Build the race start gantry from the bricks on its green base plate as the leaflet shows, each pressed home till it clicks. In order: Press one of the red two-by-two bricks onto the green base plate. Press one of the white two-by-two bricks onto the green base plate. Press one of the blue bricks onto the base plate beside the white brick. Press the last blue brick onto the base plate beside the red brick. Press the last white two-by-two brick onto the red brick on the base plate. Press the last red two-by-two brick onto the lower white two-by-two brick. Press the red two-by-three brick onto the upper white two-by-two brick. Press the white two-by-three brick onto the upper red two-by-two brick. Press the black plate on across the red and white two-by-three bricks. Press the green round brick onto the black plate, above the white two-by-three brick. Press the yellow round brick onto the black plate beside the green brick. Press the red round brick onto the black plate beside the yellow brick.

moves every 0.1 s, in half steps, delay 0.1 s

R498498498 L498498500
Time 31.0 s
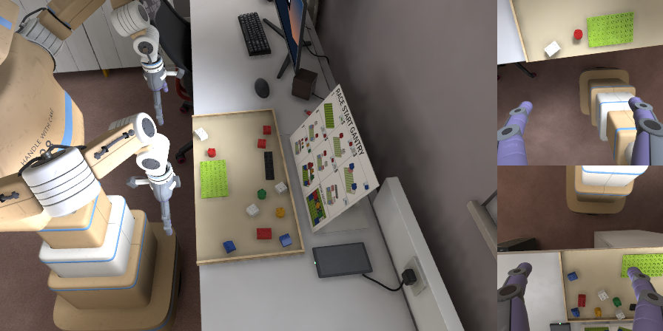C553 R445716377500600500498500600126t500426646i500574647e420622333 L429706466500600500502500400126t500575646i500426647e405619511

B502498500
R496498499 B507491502
B514482504
L500496492 B520473506
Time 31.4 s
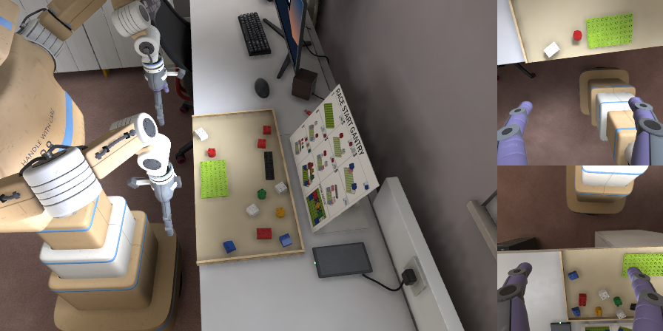C553 R446716376500600499497501600126t500426646i500574647e422622332 L430706465500600499503499400126t500575646i500426647e406619510

B527465507
B532459508
B537453509
B540449510
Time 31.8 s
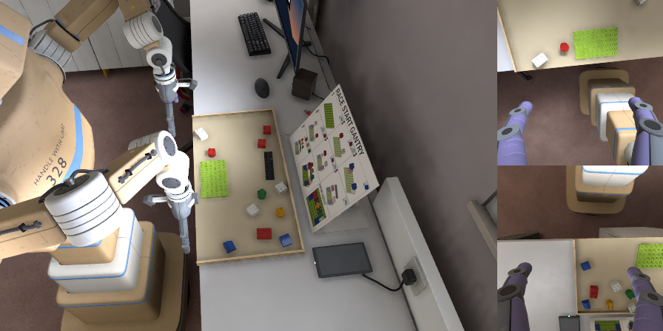C553 R459716363500600500495500600126t500426646i500574647e434622320 L441706451500600500505500400126t500575646i500426647e415619498

B543445511
B543445512
B542446511
B540449510
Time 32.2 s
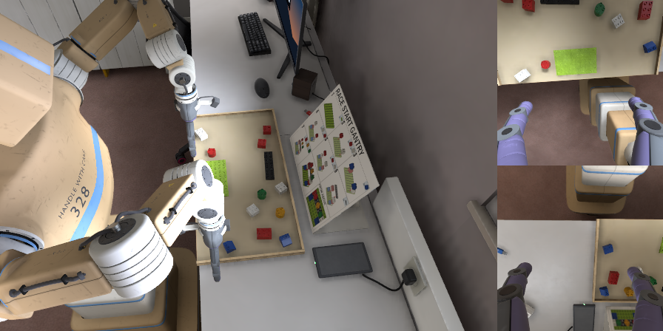C553 R479716344500600500492500600126t500426646i500574647e455622302 L458706432500600500508500400126t500575646i500426647e430619478

B537452510
B534456509
R499498497 B528464507
B523471506
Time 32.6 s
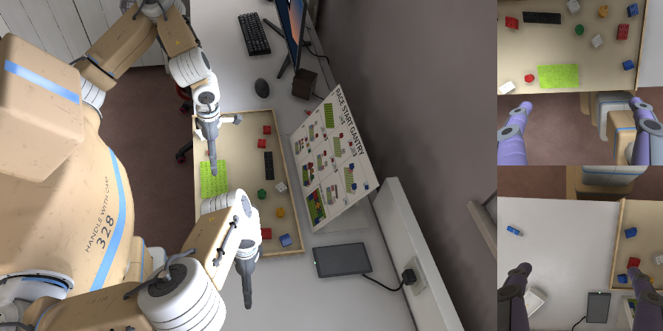C553 R497716328500600500489500599126t500426646i500574647e474622285 L473706416500600500511500401126t500575646i500426647e444619461

B517479505
B509489502
hold
hold
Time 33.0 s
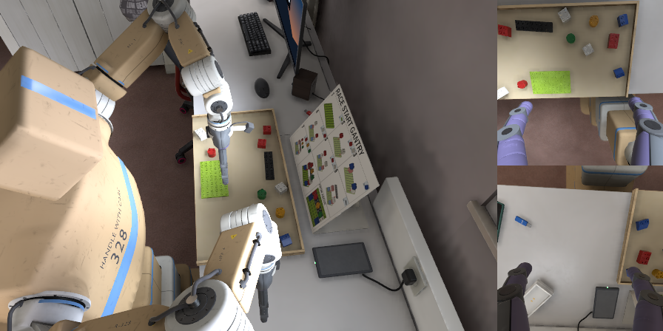C553 R504716323500600500488500599126t500426646i500574647e483622278 L479706410500600500512500401126t500575646i500426647e450619454

hold
hold
hold
hold
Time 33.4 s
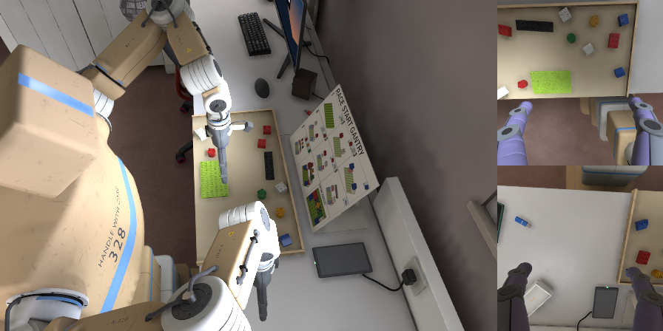C553 R503716323500600500488500599126t500426646i500574647e483622278 L479706411500600500512500401126t500575646i500426647e451619453

hold
hold
R498500499e504512499 L498500499
R499512497e513540494 L499512497e511536506
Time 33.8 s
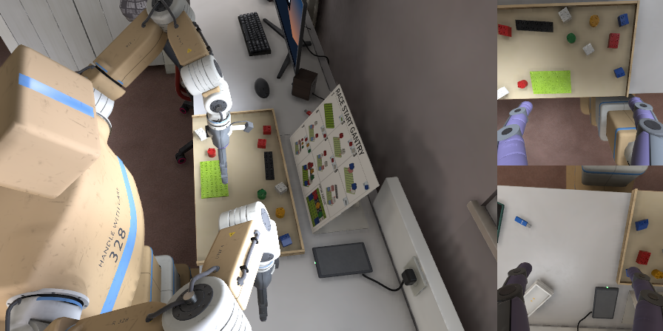C553 R503716323500600500488500599126t500426646i500574647e483622278 L479706411500600500512500401126t500575646i500426647e451619453

R497530497e518570489 L499530497e516568509
R499546497e518586491 L499544497e518584510
R498554499e518592496 L496554499e517586506
R496550499e514584496 L496550499e513572504
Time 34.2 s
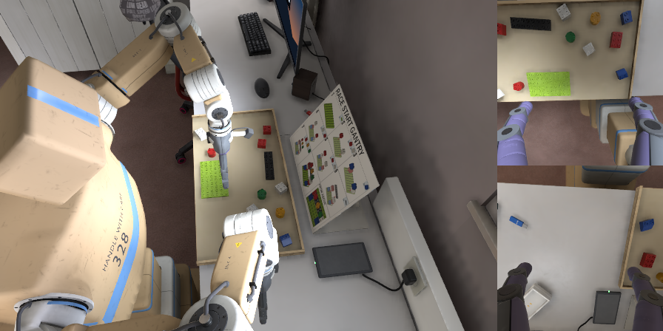C553 R503724323500600500488500599126t500426646i500574647e486634275 L479714410500600500512500401126t500575646i500426647e453630455

R496542499e511574497 L496542499e508554501
R497536497e509564499 L497536497e505542497
R499536497e506560500 L499534497e503538497
R499534497e506554502 L498532499e503540499
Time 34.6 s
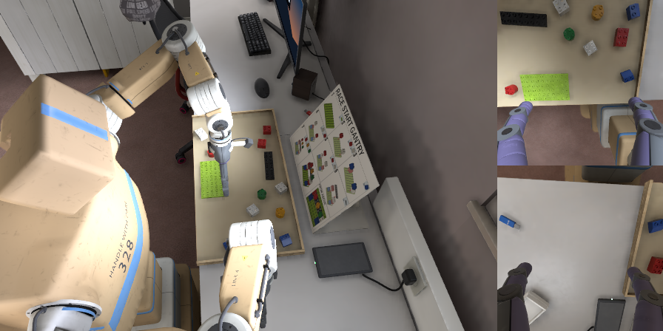C553 R503733323500600500488500599126t500426646i500574647e489650274 L479723410500600500512500401126t500575646i500426647e455643456

R498518499e501534503 L498518499e501530498
hold
hold
hold
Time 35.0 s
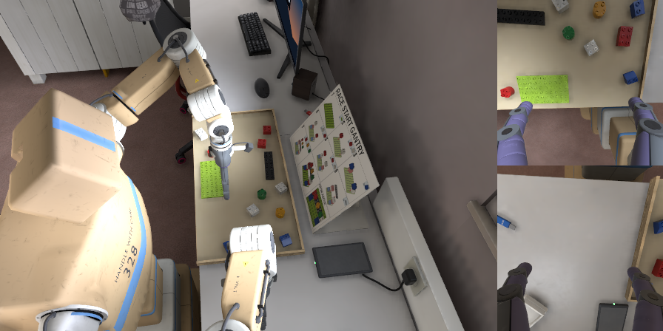C553 R503737323500600500488500599126t500426646i500574647e489657274 L479727411500600500512500401126t500575646i500426647e454648456

hold
hold
E507499
E530497
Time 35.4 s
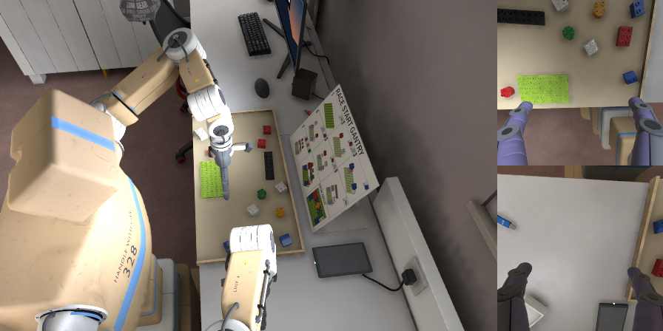C553 R503737323500600500488500599126t500426646i500574647e489657274 L479727411500600500512500401126t500575646i500426647e454648456

E562495
E593492
E609491
E604491
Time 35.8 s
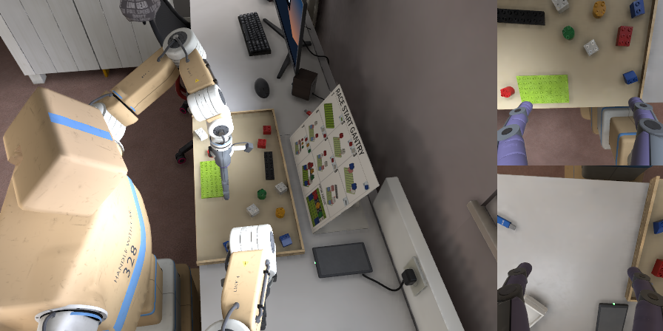C553 R503737323500600500488500599126t500426646i500574647e489657274 L479727411500600500512500401126t500575646i500426647e454648456

L497498498 E578494
hold
hold
hold
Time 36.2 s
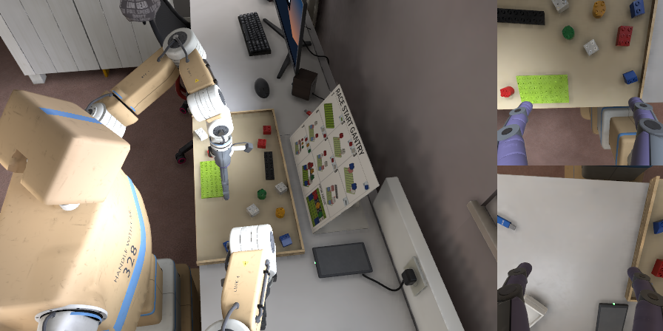C553 R503737323500600500488500599126t500426646i500574647e489657274 L479727410500600500512500401126t500575646i500426647e454648456

hold
hold
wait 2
L504502512502488499500t500488500i500512500e495496506
L512508529500478497500e486492511
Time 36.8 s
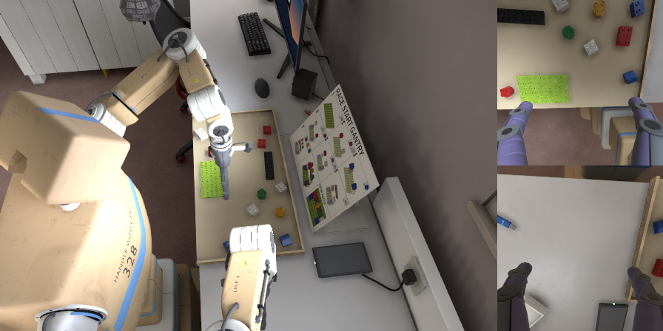C553 R503737323500600500488500599126t500426646i500574647e489657274 L479727411500600500512500401126t500575646i500426647e454648456

L518514542501472494500t500489500i500511500e479488516
L522518551501470494500t500493499i500510499e479490516
L523518553502472496500t500494500i500511500e483490514
L525518554502472496500t500494500i500511500e485490509
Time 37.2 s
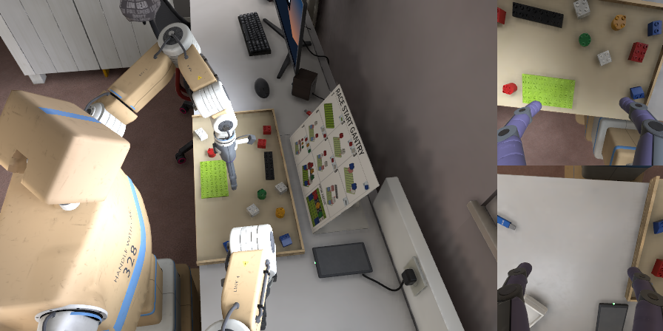C553 R503737323500600500488500599126t500426646i500574647e489657274 L483730419503600501530500405104t500561646i500440647e450646459

L525516552504472495500t500494500i500512500e490498510
L525516552504472495500t500493500i500512500e494510512
L525518554504472495500t500493500i500512500
L523520553504472495500t500492500i500512500
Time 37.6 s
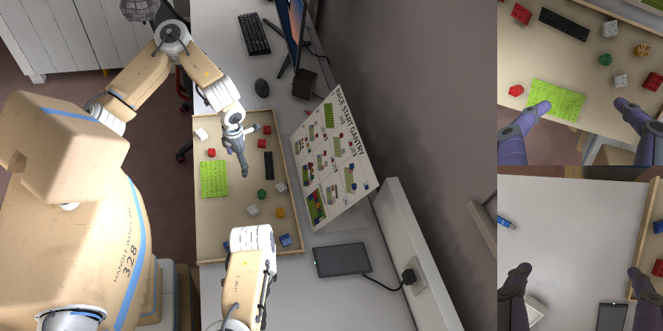C553 R503737323500600500488500599126t500426646i500574647e489657274 L489734430505600503549500413082t500553646i500454647e448646462

L523518553504472495500t500492500i500512500
L523518553504472495500t500492500i500505500
L525516552505472496500t500492500i500505500
L526518553505472496500t500490500i500503500
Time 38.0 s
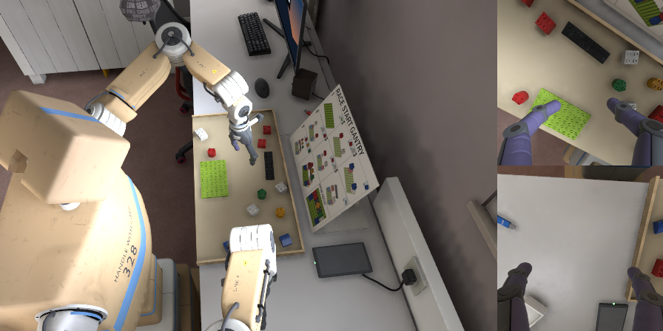C553 R503737323500600500488500599126t500426646i500574647e489657274 L494739442507600506565500424060t500543646i500467647e447650465

L525518552505472496500t500496500i500502500
L523518553505472496500t500493499i500513497
L523518553505472496500t500495500i500501500
L525518554505472496500t500491498i500511497
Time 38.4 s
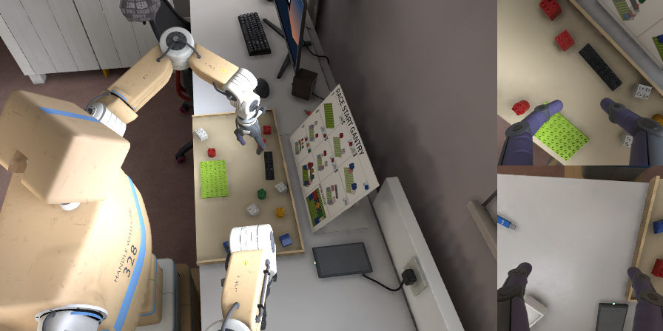C553 R503737323500600500488500599126t500426646i500574647e489657274 L500744454507599510580500440048t500535646i500470646e448654465

L526516553505472496500t500498500i500495501
L526516553505472496500
L525518552505472496500
L525520552508472497500
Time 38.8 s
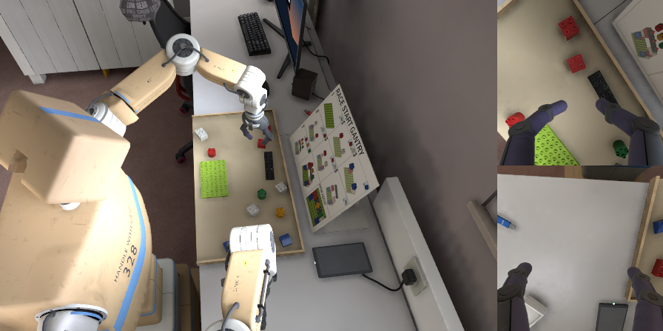C553 R503737323500600500488500599126t500426646i500574647e489657274 L505748466506599513590500457040t500530645i500473646e452658463

L524522550508472497500
L522524544506474498500
L515528532506476498500
L507526515504478499500e525544470
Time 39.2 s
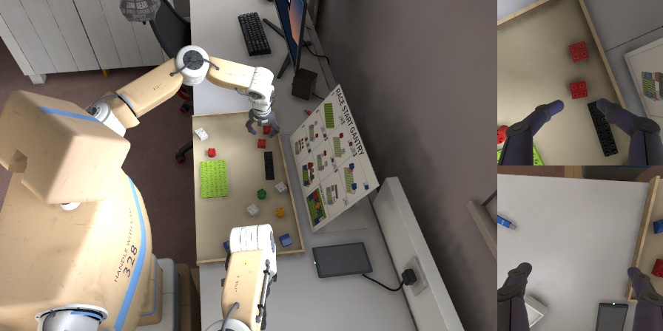C553 R503737323500600500488500599126t500426646i500574647e489657274 L510753476504598518597500474044t500531646i500470646e458664458

L501516504503486498500
hold
hold
hold
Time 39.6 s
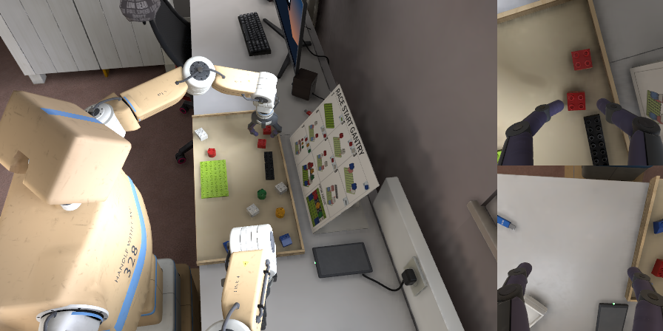C553 R503737323500600500488500599126t500426646i500574647e489657274 L512758479503598520599500487044t500531646i500470646e460669456

hold
hold
L495494496
L494492495
hold
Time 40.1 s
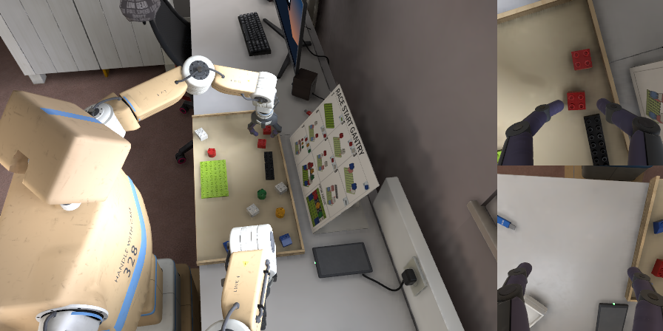C553 R503737323500600500488500599126t500426646i500574647e489657274 L512758479503598520599500487044t500531646i500470646e460669456

hold
L495500496498500501500
L491514495493498501500
L487530493487496503500i500501500
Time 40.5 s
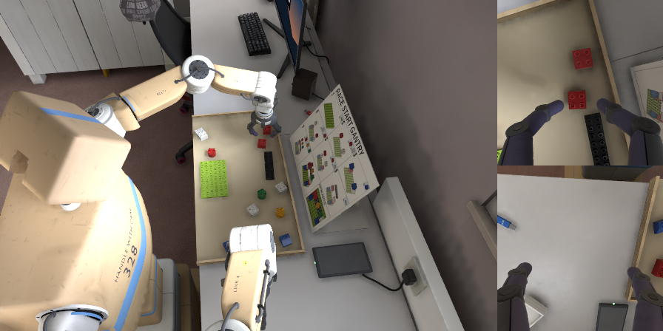C553 R503737323500600500488500599126t500426646i500574647e489657274 L512758479502598520599500487044t500531646i500470646e460669456

L488536494488496501500t500496500i500506499
L492534496i500504500
R498498497 L496526498t500489500i500511500
L498518497t500492498i500512497
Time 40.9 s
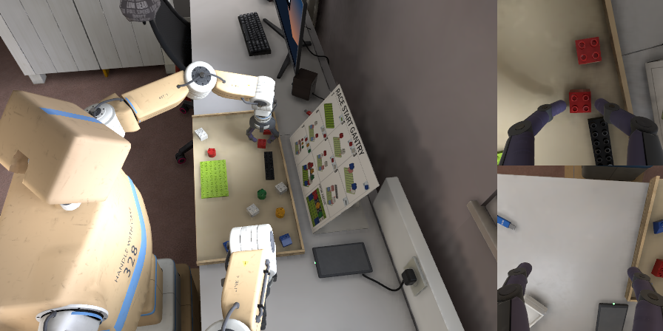C553 R503737323500600500488500599126t500426646i500574647e489657274 L510766478501599513599500489036t500527646i500474646e460674456

L495508496t500497500i500503500
L496500498t500495499i500507498
Lt500484495i500522492
Lt500474488i500536482
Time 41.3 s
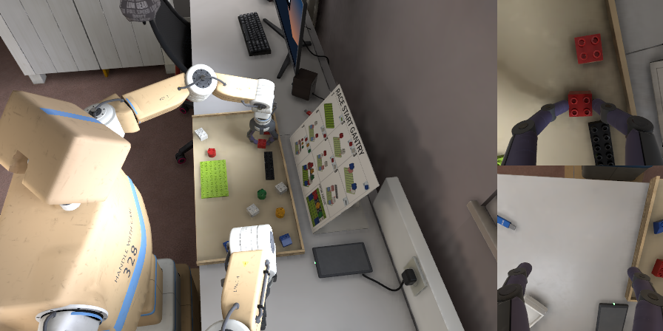C553 R503737323500600500488500599126t500426646i500574647e489657274 L510768478501599513599500489028t500522646i500478646e460676456

L495490496t500472487i500539479
L495480496i500539479
L491462495500498500500
L481452489500494500500
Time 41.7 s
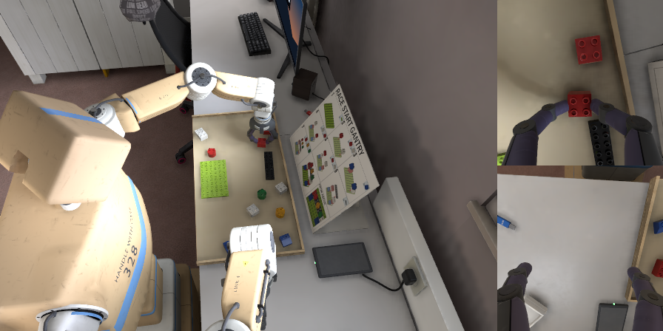C553 R503737323500600500488500599126t500426646i500574647e489657274 L510766478501599513599500489025t500521645i500479646e460675456

L455458474500492500500
L427472458500490500500
L413486451500490500500
L409492449500488503500
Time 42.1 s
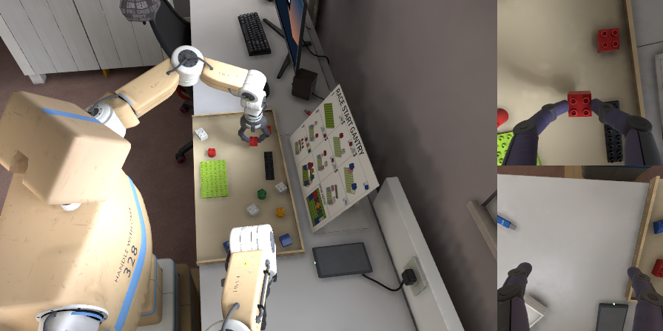C553 R503737323500600500488500599126t500426646i500574647e489657274 L500759472501599514600499495025t500521645i500479646e452668465

L408498447500488503500
L408498447500488503500e459492529
L409500449498490501500e468488517
L413504451498490501500e474492515
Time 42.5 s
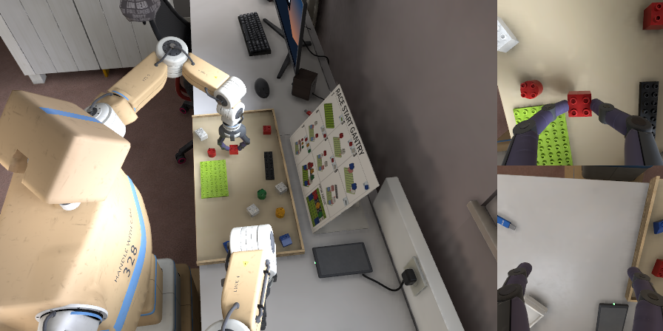C553 R503737323500600500488500599126t500426646i500574647e489657274 L482758462501599514600499503025t500521645i500479646e440667474

L430514458500488503500e486508511
L452520471500488503500e498516504
L473522485e504516499
L489512493e504508499
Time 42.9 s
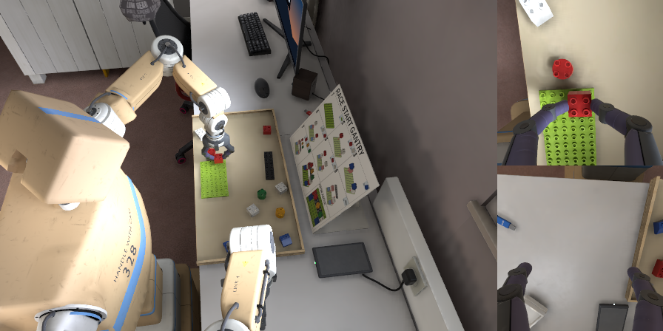C553 R503737323500600500488500599126t500426646i500574647e489657274 L470761455499599514600499509025t500521645i500479646e436667476

L496506498e504500499
L499500498e503500500
hold
hold
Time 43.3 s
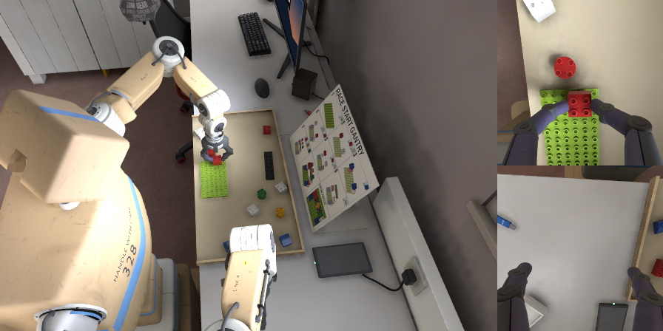C553 R503737323500600500488500599126t500426646i500574647e489657274 L469763455499599514599500510025t500521645i500479646e437668476

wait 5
L499502498
L496506498500498500500
L494508499
L497510500
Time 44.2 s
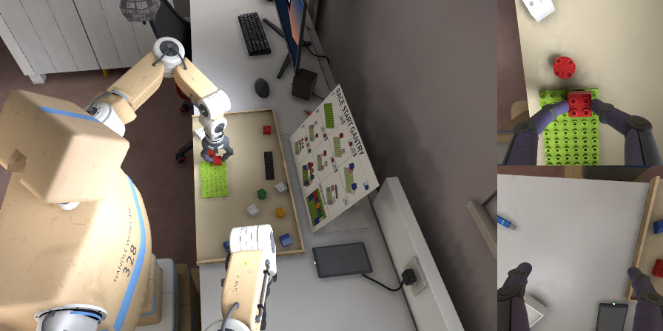C553 R503737323500600500488500599126t500426646i500574647e489657274 L469764455498599514599500511025t500521645i500479646e437669476

L497514500
L496518498
L497516500
hold
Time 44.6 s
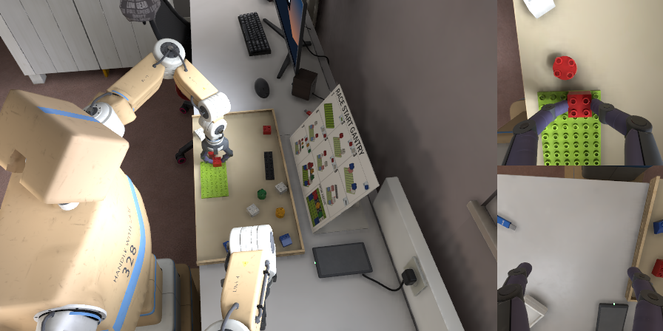C553 R503737323500600500488500599126t500426646i500574647e489657274 L469766455499599514599500511024t500520645i500479645e437670476

hold
L497506500t500486495i500521492
L497502500t500501500i500501500
L499500498t500502500i500498500
L498496497t500504500i500497500
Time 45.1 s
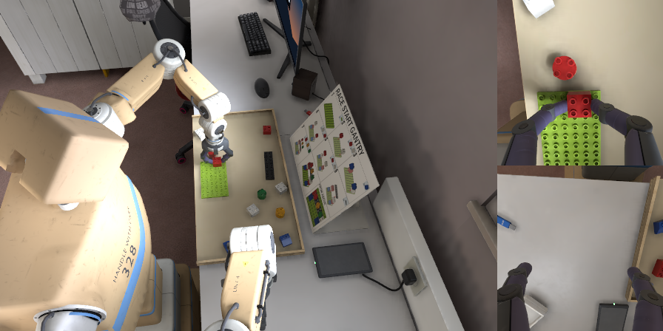C553 R503737323500600500488500599126t500426646i500574647e489657274 L469767455498599514599500511026t500521645i500478645e437670476

L498490497t500507500i500494500
L498482497t500508501i500493501
L499464496499496498500t500505501i500495501
L504446489497490500500
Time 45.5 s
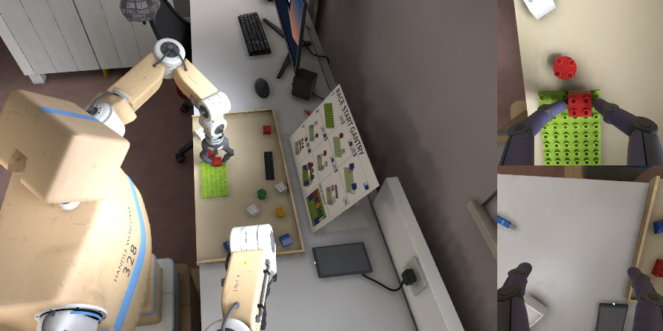C553 R503737323500600500488500599126t500426646i500574647e489657274 L469766455498599514599500511036t500526645i500474646e437669476

L523450462496484501500e530464479
L543464431496480501500e564460455
L555482414494478499500t500501500e579476439
L557494407494478499500
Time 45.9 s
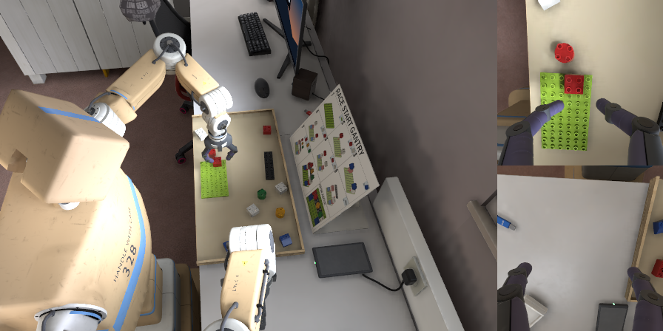C553 R503737323500600500488500599126t500426646i500574647e489657274 L473757448498599511598500521043t500530646i500470646e442663473

L556500409493478498500
L556500409495478496500
L557500407495478496500
L556500409495478496500
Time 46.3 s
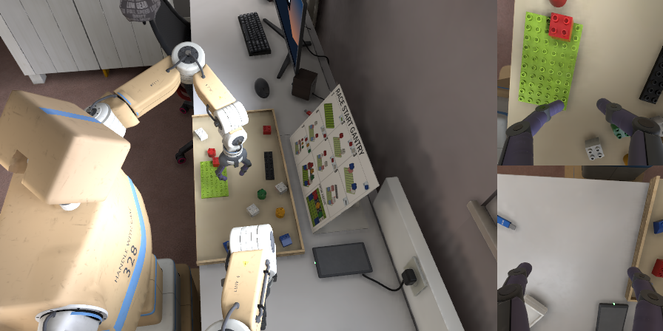C553 R503737323500600500488500599126t500426646i500574647e489657274 L484757431497600507594500535044t500531646i500470646e456663460

L555502411495478496500
L552506414495478496500
L541518432494478495500
L526524455494480495500
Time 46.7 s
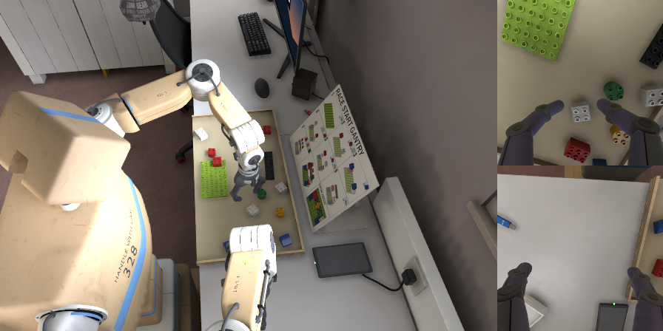C553 R503737323500600500488500599126t500426646i500574647e489657274 L498758410498600503586501551044t500531646i500470646e467666444

L511518479
L502504493499496498500
hold
hold
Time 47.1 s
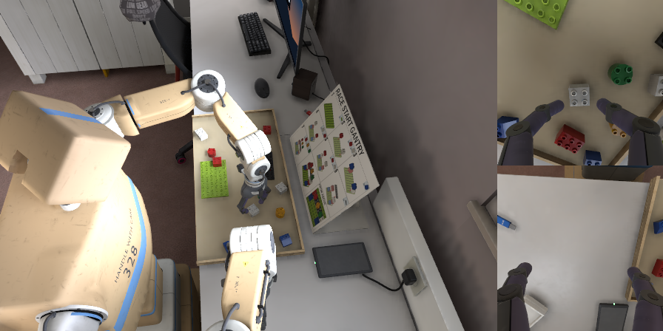C553 R503737323500600500488500599126t500426646i500574647e489657274 L501762404499600500581501559044t500531646i500470646e469669440

hold
hold
L497498502
hold
hold
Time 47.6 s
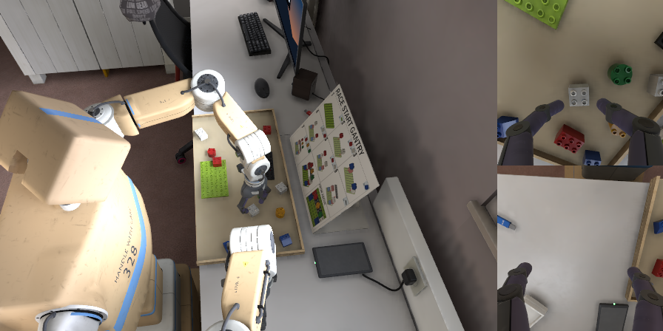C553 R503737323500600500488500599126t500426646i500574647e489657274 L501762404500600500581501559044t500531646i500470646e469669440

hold
L496512501t500498500i500503500
L493526501t500493499i500510498e504516495
L493528501t500490500i500510500e505516494
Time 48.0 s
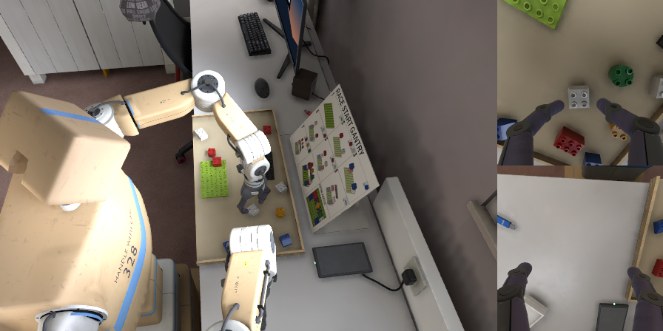C553 R503737323500600500488500599126t500426646i500574647e489657274 L501763405500600500581501559043t500531646i500471646e469670440

L496520498t500496500i500507499e502512493
L497510500t500486496i500520493
Lt500476490i500534483
Lt500473487i500537480
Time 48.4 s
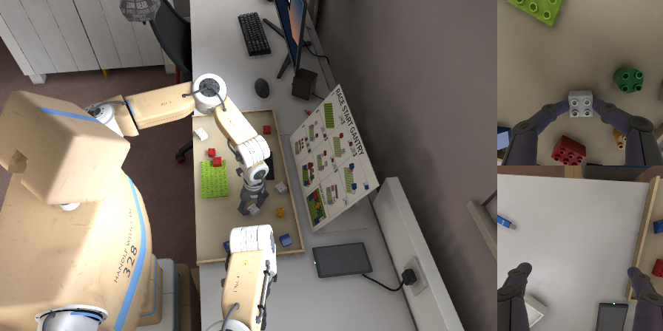C553 R503737323500600500488500599126t500426646i500574647e489657274 L501768405500600500581501559026t500523645i500480645e469672440

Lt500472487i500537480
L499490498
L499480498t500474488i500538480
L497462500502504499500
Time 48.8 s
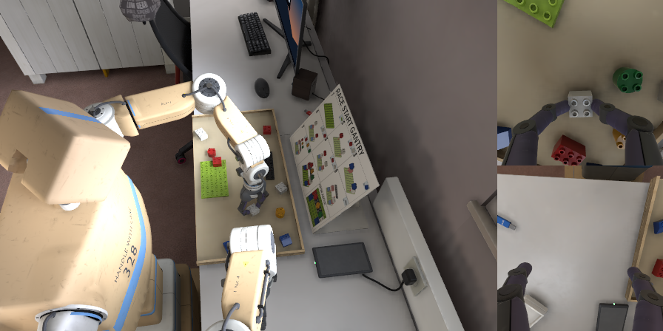C553 R503737323500600500488500599126t500426646i500574647e489657274 L501767405500600500581501559025t500521645i500480645e469672440

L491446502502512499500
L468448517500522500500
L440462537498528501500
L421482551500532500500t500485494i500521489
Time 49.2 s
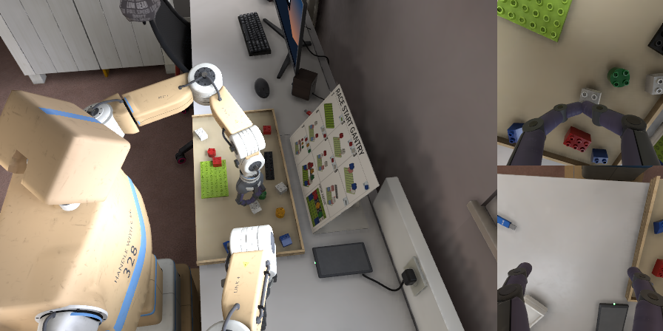C553 R503737323500600500488500599126t500426646i500574647e489657274 L497758407500600500587500550000t500508640i500498638e467666443

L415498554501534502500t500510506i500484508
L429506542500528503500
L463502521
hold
